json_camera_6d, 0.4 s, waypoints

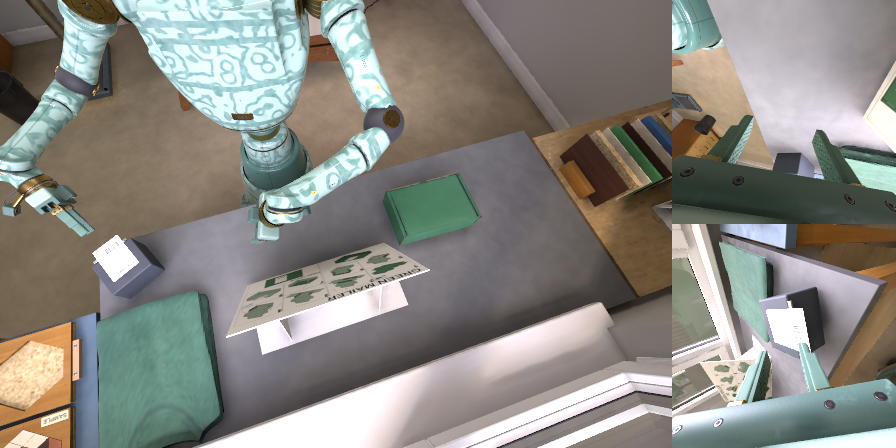R -656 15 783, 56 76 33, -41 -8 91, 36. L -214 4 808, -51 21 83, 1 97 -24, 74. Base. Camera 872, 0 -37 -93
{"right": {"position": [-0.656, 0.015, 0.783], "rotation": [-0.715, 0.645, -0.269, -0.415, -0.082, 0.906], "gripper": 0.036}, "left": {"position": [-0.214, 0.004, 0.808], "rotation": [0.860, 0.114, 0.497, 0.009, 0.971, -0.237], "gripper": 0.074}, "base": [0.000, 0.000, 0.000]}

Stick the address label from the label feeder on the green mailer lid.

{"right": {"position": [-0.661, 0.033, 0.827], "rotation": [-0.692, 0.667, -0.277, -0.287, 0.098, 0.953], "gripper": 0.036}, "left": {"position": [-0.214, 0.004, 0.808], "rotation": [0.860, 0.114, 0.497, 0.009, 0.971, -0.237], "gripper": 0.074}, "base": [0.000, 0.000, 0.000]}
